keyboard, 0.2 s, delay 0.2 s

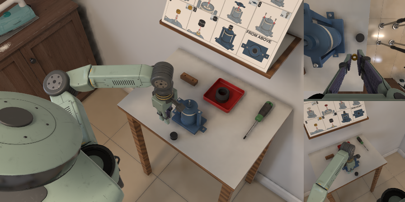R -37 979 626, 0 100 0, -67 0 -75, 16. Base. Camera 1064, -8 81 58, 100 10 0

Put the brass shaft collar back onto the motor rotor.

> d23 r31 w7 x15
